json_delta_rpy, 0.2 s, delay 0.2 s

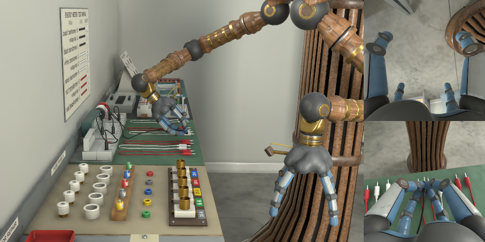R 483 -105 60, -68 9 -73, 60 64 -48, 9, tips 0 -13 176, 13 0 176, 2 15 177, -16 -2 177. L 158 598 51, 0 0 -100, 45 -89 0, 195, tips 0 110 179, 110 0 179, 0 -110 179, -110 0 179. Base. Camera 550 1700 576, -3 -97 -25, -100 3 3

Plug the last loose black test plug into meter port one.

{"right": {"position": {"x": 0.5, "y": 0.2, "z": 0.5}, "grip": 0.00}, "left": {"position": {"x": 0.0, "y": 0.3, "z": -0.2}}}
